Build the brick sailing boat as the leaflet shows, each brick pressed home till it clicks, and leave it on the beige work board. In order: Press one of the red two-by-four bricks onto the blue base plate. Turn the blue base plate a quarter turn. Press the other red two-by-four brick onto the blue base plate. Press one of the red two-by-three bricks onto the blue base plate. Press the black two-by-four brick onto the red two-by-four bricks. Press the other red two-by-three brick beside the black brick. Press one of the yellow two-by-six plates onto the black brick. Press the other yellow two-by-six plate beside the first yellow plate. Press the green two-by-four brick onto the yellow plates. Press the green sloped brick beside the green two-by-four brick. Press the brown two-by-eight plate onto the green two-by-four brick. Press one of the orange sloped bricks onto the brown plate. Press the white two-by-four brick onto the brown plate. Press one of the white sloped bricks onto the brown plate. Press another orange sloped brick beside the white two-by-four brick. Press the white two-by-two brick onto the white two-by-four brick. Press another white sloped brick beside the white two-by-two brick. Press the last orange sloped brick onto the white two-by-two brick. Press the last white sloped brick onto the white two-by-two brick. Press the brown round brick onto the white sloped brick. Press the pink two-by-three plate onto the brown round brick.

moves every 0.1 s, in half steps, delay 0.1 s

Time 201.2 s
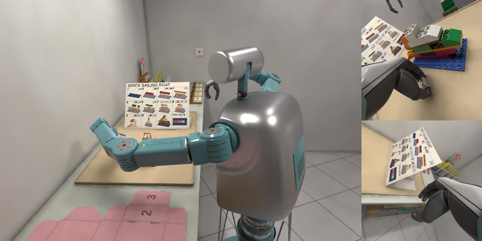C523 R543608579500600500427500569040t515519624i521574625m504574625e627588576 L427652492500600500437500422029t515476625i522432626m504432625e451606419

Lt500496499i499502499m500500499
Lt501490497i499505498m500501499
Lt501484496i499508497m500502499
L500498500t501484496i500510497m500504499
L502476496500494500500t501486497
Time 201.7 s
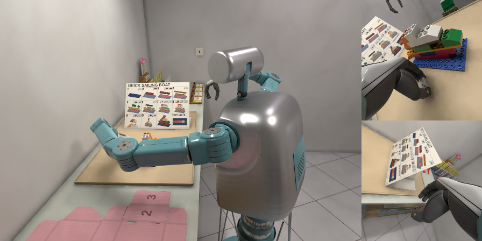C523 R543608579500600500427500569040t515519624i521574625m504574625e627588576 L427652492500600500437500423027t515474624i521433625m504431625e451606419

L505452491500486500500
L515442476500476500500
L526440462500468500500
L532444450500464500500
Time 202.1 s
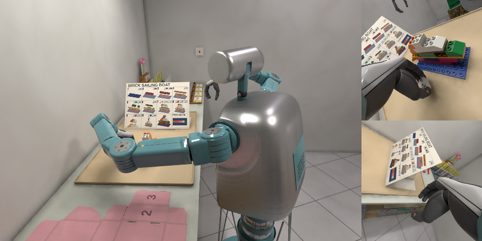C523 R543608579500600500427500569040t515519624i521574625m504574625e627588576 L429642489500600500448499415027t515474624i521433625m504432625e450603407

L537450446502462499500
L540454444500462497500e515476405
L542456443500462497500
L540456444499462498500
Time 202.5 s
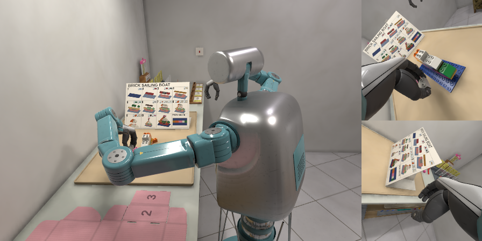C523 R543608579500600500427500569040t515519624i521574625m504574625e627588576 L437631477499600500474500403027t515474624i521433625m504432625e453598387

L540456444499464498500
L537458446500468500500
L530464454500474500500
L518480474500484497500
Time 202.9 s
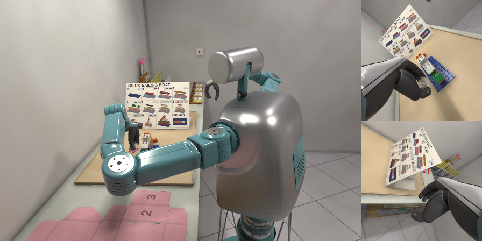C523 R543608579500600500427500569040t515519624i521574625m504574625e627588576 L445622465499600500499500400027t515474624i521433625m504432625e459594373

L507494492
hold
hold
B500499500
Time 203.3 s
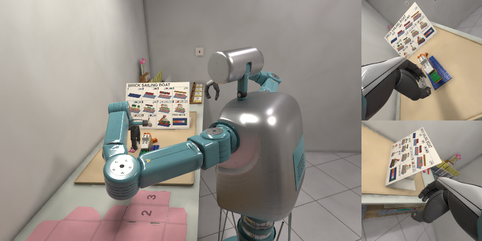C523 R543608579500600500427500569040t515519624i521574625m504574625e627588576 L447621463500600500504500400027t515474624i521433625m504432625e460594372

L500500500 B500496503
B501490508
B502483513
B503475518
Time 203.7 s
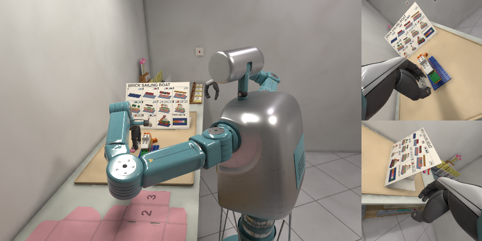C523 R542608581500600500426500567040t515519624i521574625m504574625e626588581 L449621463500600500506500400027t515474624i521433625m504432625e463594373

B503468524
L501500502498500501500 B504462529
B505457533
B506451537
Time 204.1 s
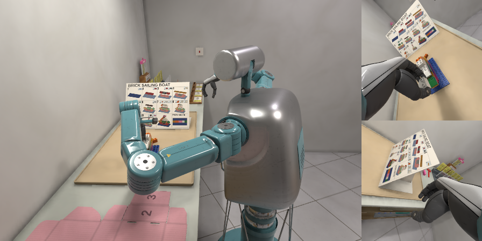C523 R538608592500600500420500560040t515519624i521574625m504574625e622588599 L455621466500600500515500401027t515474624i521433625m504432625e478594378

B506446541
B507442544
B508439547
R498500501 L498500501 B508436549
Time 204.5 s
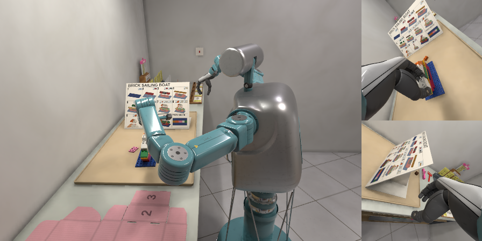C523 R530608608500600500413500549040t515519624i521574625m504574625e612588626 L465621473500600500528500404027t515474624i521433625m504432625e499594388

B509434551
B509432552
B509431553
B509431553
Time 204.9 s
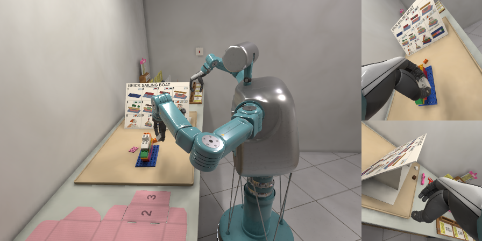C523 R517608626500600499406500534040t515519624i521574625m504574625e596588657 L476621481500600500543500410027t515474624i521433625m504432625e523594403

B509431552
B509433551
B509435549
B508438547
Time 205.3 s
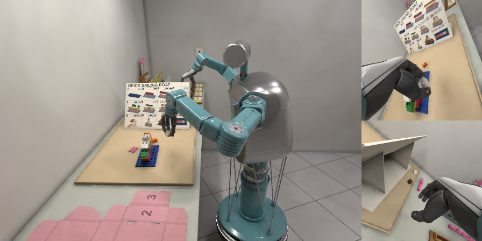C523 R503608641500600499402500519040t515519624i521574625m504574625e575588684 L484621492500600500557500418027t515474624i521433625m504432625e544594422

B507442545
B506446542
B506450538
B505455534
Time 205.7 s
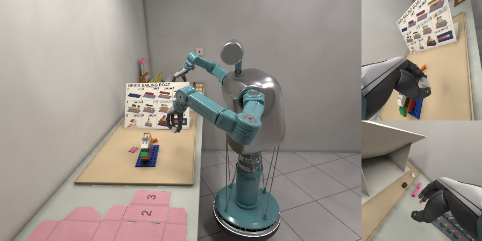C523 R489608652500600499400500506040t515519624i521574625m504574625e555588704 L490621501500600500567500426027t515474624i521433625m504432625e558594440

B504462529
B504468524
B503474520
B502481515
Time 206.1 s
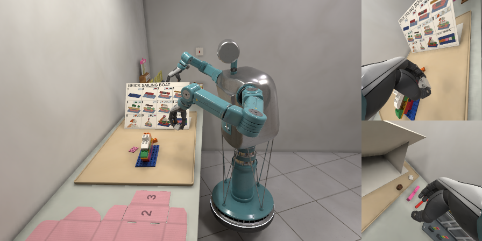C523 R479608657500600499400500498040t515519624i521574625m504574625e541588714 L493621507500600500573500432027t515474624i521433625m504432625e566594452

B501488509
hold
hold
Lt503486497m500505499
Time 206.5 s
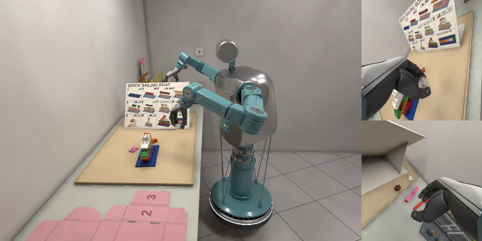C523 R478608658500600499400500496040t515519624i521574625m504574625e539588716 L494621509500600500574500433027t515474624i521433625m504432625e567594454

hold
hold
hold
hold
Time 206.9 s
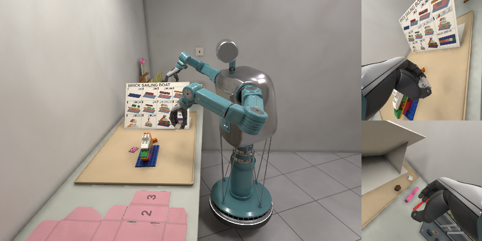C523 R478608658500600499400500496040t515519624i521574625m504574625e539588716 L494621508500600500574500433027t516474624i521433625m504432625e567594454

L484500492500496500500
L465498481500492500500
L449498473500480500500t500486496i499509498m500504498
L438498469500470500500
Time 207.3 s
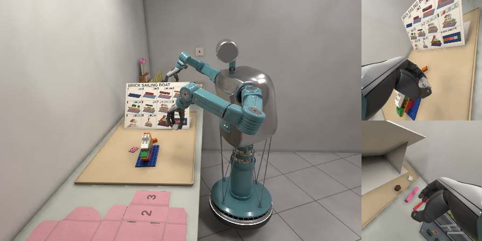C523 R478608658500600499400500496040t515519624i521574625m504574625e539588716 L487620505500600500579500439027t516474624i521433625m504433625e564594455

L434498467500464500500
L434498467500464500500
L434498467498464501500
L433498466498462501500
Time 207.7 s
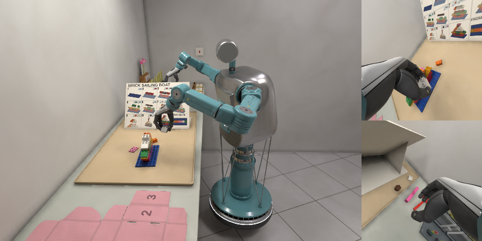C523 R478608658500600499400500496040t515519624i521574625m504574625e539588716 L473620498501600500592499461027t515474624i521433625m504432625e556594458

L433498466500462500500e463490518
L434498467501464502500
L438498469500466503500
L444498473498470501500
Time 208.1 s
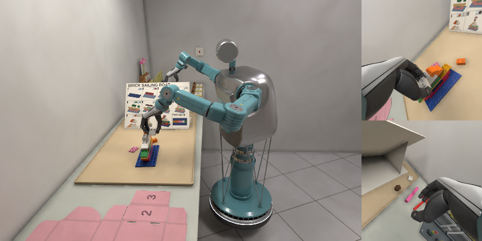C523 R478608658500600499400500496040t515519624i521574625m504574625e539588716 L459619491500600501599500488027t515474624i521433625m504432625e547592462

L456498479498478501500
L468500484498486501500
L484500492
L496500498500498500500
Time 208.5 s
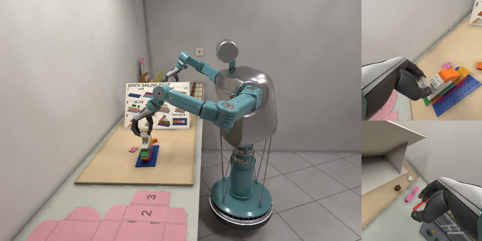C523 R478608658500600499400500496040t515519624i521574625m504574625e539588716 L451619487500600500600500499027t515474624i521433625m504432625e542591466

hold
hold
L503508500498500504500
L503516500
L503524500t500486497
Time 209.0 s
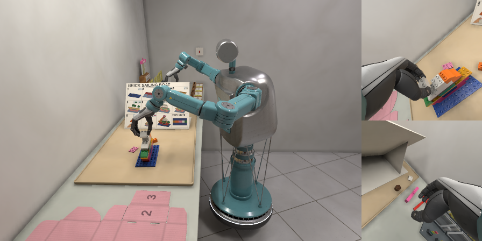C523 R478608658500600499400500496040t515519624i521574625m504574625e539588716 L452620487499600499600501500027t515474624i521433625m504432625e543592465

L500528500
L501524502
L500518503
L500514503
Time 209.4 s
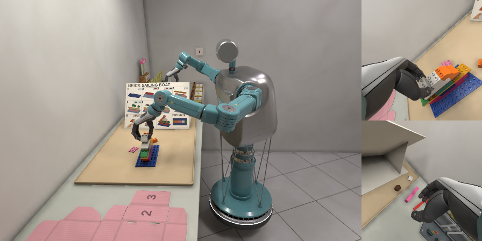C523 R478608658500600499400500496040t515519624i521574625m504574625e539588716 L452625488499600499600501500027t515474624i521433625m504432625e544594465

L500512503
L500508500
hold
hold
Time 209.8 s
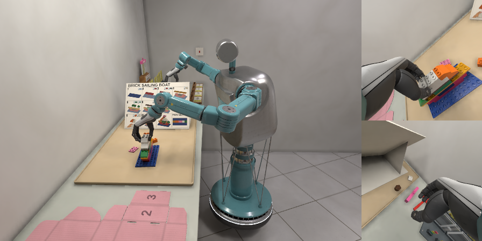C523 R478608658500600499400500496040t515519624i521574625m504574625e539588716 L452627488498600499600502500027t514474624i521433625m504432625e544595465

L500500500500498500500
L501498502500496503500
L501500502
L500504500
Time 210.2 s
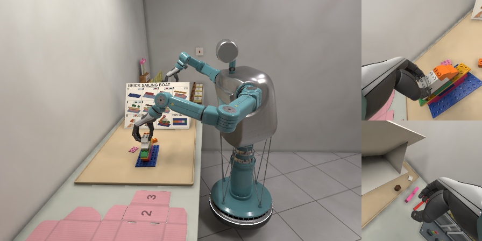C523 R478608658500600499400500496040t515519624i521574625m504574625e539588716 L452627488497600499600503501027t514474624i521433625m504432625e544595464

hold
hold
L502514499t501482495i500512497m501506498
L502526499t503470489i499520493m501510496
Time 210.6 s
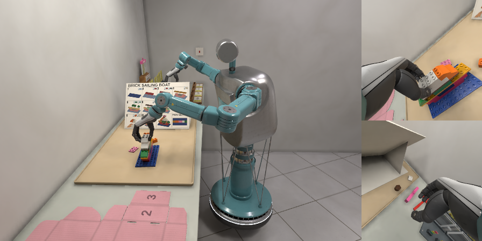C523 R478608658500600499400500496040t515519624i521574625m504574625e539588716 L452628488497600499600503501027t514474624i521433625m504432625e544596464

L502530499t504462483i499526490m501513495
L502528499t504462483e503502498
L503528498i500527489m500514495
L502526499t506462483m500513496
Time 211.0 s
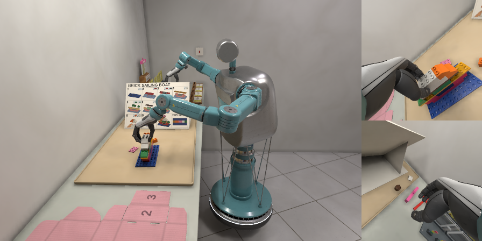C523 R478608658500600499400500496040t515519624i521574625m504574625e539588716 L452629488496600499600504502025t514473624i522433625m504432624e545595464

L500514500
L500502503
L498494501500502497500i492525490
L500490503
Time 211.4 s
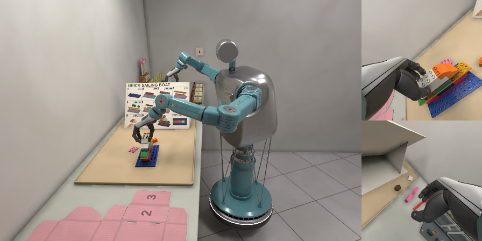C523 R478608658500600499400500496040t515519624i521574625m504574625e539588716 L452628488498600499600502502025t515473624i527434625m504432625e544595464

hold
Lt506464485i496525491m501512496
L500496500t505467487i497522492m501511496
Lt505466486i498523491m501512496
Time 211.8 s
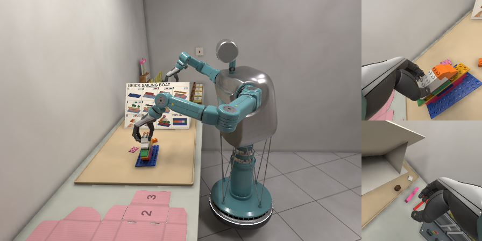C523 R478608658500600499400500496040t515519624i521574625m504574625e539588716 L452627488498600499600502501025t514473624i523434626m504432625e544595464

L500498500t504473491i498518494m500509497
L500502500t501491498i500506498m500503499
L500506500t500501500i500499500m500499500
Li500499500m500498500
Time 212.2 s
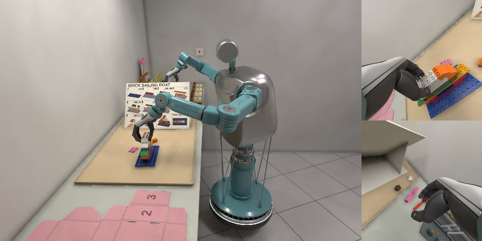C523 R478608658500600499400500496040t515519624i521574625m504574625e539588716 L452628488497600499600503501028t514475624i523432626m504432625e544595464

L500500500m500499500
L500482500500498500500t501500500i500499500m500499500
L501462504500496500500t501503500i500496500m500496500
L501446524500488500500t501509499i499491499m500491500
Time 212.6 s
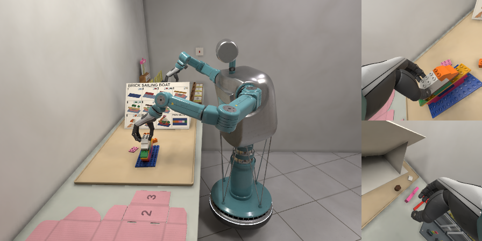C523 R478608658500600499400500496040t515519624i521574625m504574625e539588716 L452624488497600499600503503031t514476624i523430626m504429625e544593465

L502442549499480498500t501508500i499493500m500493500
L503456576500476497500t500505500i499496500m500497500
L505476595502474499500e461474535
L505492602500474500500t500499500i499500500
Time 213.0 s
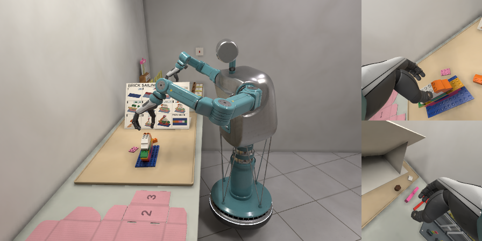C523 R478608658500600500400500496040t515519624i521574625m504574625e539588716 L453615503498600499598502519045t515484624i522423626m504423625e537588470

L507500604500474500500
L505518602500474497500
L504536593502474499500
L504562570502474499500e463516544
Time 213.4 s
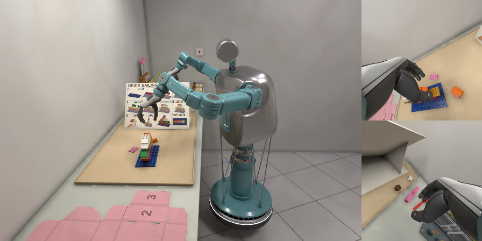C523 R478608658500600500400500496040t515519624i521574625m504574625e539588716 L454618525499600499592501538044t515483624i521423626m504423625e526587482

L504582548502474499500
L501586524502476499500
L499576508502480499500
L500558500500486500500
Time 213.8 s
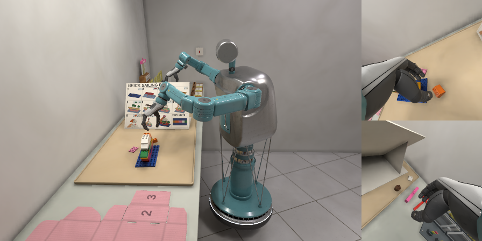C523 R478608658500600499400500496040t515519624i521574625m504574625e539588716 L454635531500600500584500554044t515483624i521423626m504423625e522594488

L500542500500492500500
L500522500500496500500
hold
hold
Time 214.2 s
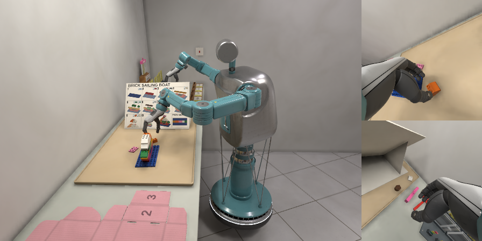C523 R478608658500600499400500496040t515519624i521574625m504574625e539588716 L454641531500600500582501557044t515483624i521423626m504423625e521597488

L500522500
L500542500
L502546499e503516498
L500536500t500498500i500503500m500503500
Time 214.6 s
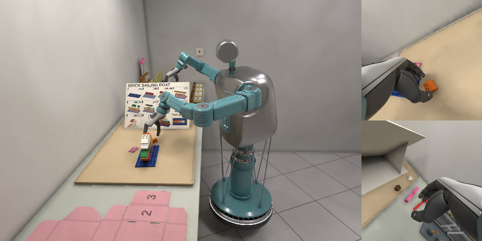C523 R478608658500600499400500496040t515519624i521574625m504574625e539588716 L454647531500600500582500557044t515483624i521423626m504423625e521600488

L500528500t500496500i500506500m500505500
L500520500t500496500
L499510498t500496500i500506500m500505500
Lt500497500i500506500m500505500
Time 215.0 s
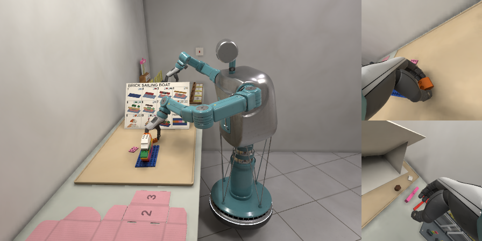C523 R478608658500600499400500496040t515519624i521574625m504574625e539588716 L454652531500600500582501557035t515479624i521429626m504429625e522602488

Lt500497500i500506500m500505500
Lt500497500i500506499m500505500
Lt500500501i500507499m500505500
Lt500498500i500503499m500501500
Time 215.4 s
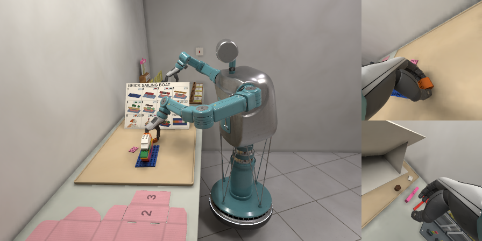C523 R478608658500600499400500496040t515519624i521574625m504574625e539588716 L454652531499600500582501557029t515478624i521434626m504434626e522602488

Lt501492499i500505499m500501499
L501498502t501486497i500508498m500502499
L500480500500504500500t501485496i500509497m500504498
L500456497500508500500t501484496i499511497m500506498
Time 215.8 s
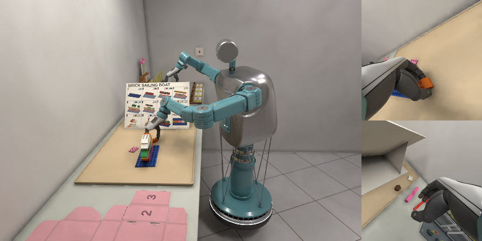C523 R478608658500600499400500496040t515519624i521574625m504574625e539588716 L454650531500600500583500556027t515476624i522434626m504433625e522601488

L499430488500518500500
L499416478500526500500
L498412464500530500500t501485497e528454461
L495418448500532500500
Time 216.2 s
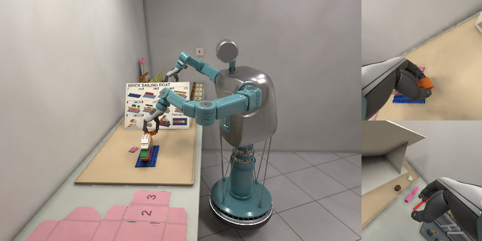C523 R478608658500600499400500496040t515519624i521574625m504574625e539588716 L454634526500600500591500541027t515476624i521435625m504434625e526594482

L496428432500532500500
L495440421500532500500
L493446415500532500500
L494454416500532500500
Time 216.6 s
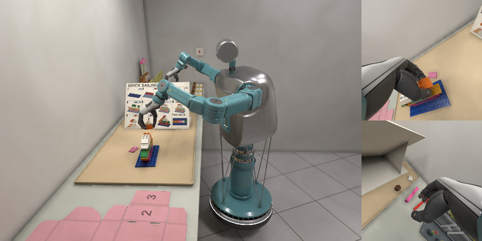C523 R478608658500600499400500496040t515519624i521574625m504574625e539588716 L453620510500600500598500518027t515476624i521435625m504434625e534589472

L494472426500528500500
L495492441500522500500
L496512462500514500500
L499520483498508501500
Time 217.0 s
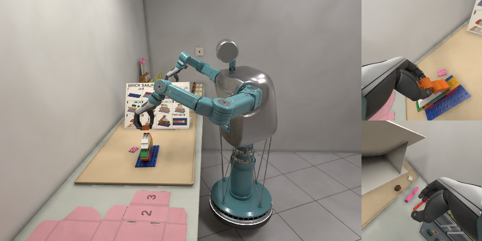C523 R478608658500600499400500496040t515519624i521574625m504574625e539588716 L452617498500600500600500502027t515476624i521435625m504434625e539590468

L501516494
hold
hold
hold
L498508504502502499500
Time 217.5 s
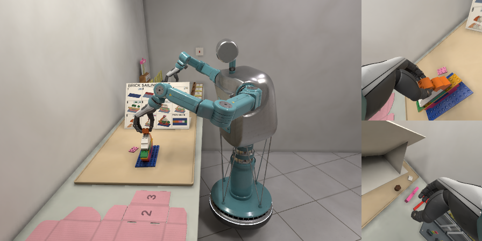C523 R478608658500600499400500496040t515519624i521574625m504574625e539588716 L452619497500600499600500500027t515476624i521435625m504434625e540591467

L498514507e500498500
L498516504
L500512500
hold
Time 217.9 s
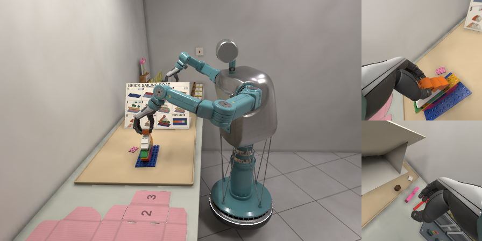C523 R478608658500600499400500496040t515519624i521574625m504574625e539588716 L452622498500600500600500499027t515476624i521435625m504434625e540591467

hold
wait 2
L500514500t501480494i500513496m501506498
L503524500t503468489i499521493m501510497
L503530500t505460482i499526489m501513495
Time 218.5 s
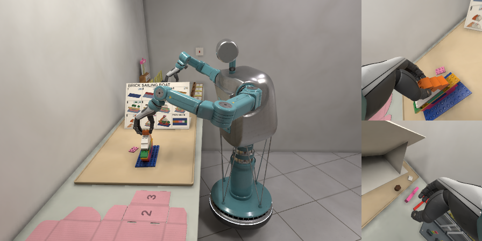C523 R478608658500600499400500496040t515519624i521574625m504574625e539588716 L452622498499600500600501500026t515476624i521435625m504434625e540592467

L502534499t505460483
L502534499i499527489
L502532499t505461484
L500520500m500514495
